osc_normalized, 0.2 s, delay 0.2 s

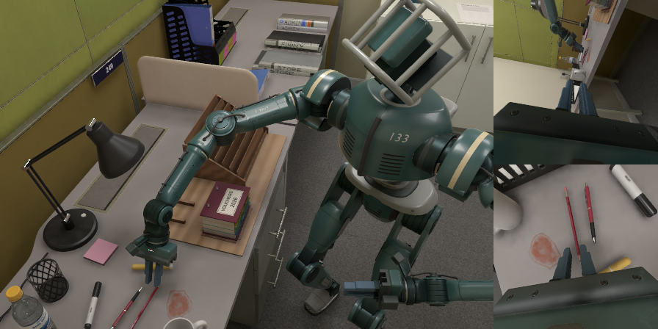R 685 -286 53, 40 18 -90, 40 -92 -1, 17. L 377 139 130, 64 -77 -8, -5 7 -100, 13. Base. Camera 934 353 1047, -52 -53 -67, -70 71 -2

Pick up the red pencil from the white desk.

[-0.002, 0.001, -0.061, -0.004, -0.010, 0.000, 0.69, 0.000, 0.000, 0.000, 0.000, 0.000, 0.000, 0.76, 0.000, 0.000, 0.000]
